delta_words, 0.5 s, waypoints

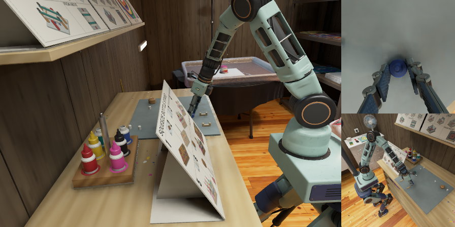R 73 457 1046, -32 93 19, 51 0 86, 33. Base. Camera 1342, -3 40 92, 100 7 0

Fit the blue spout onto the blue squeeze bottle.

R left 39 up 59 near 28 tipnear 2 cw 1 tipright 1 close 4 B500500500
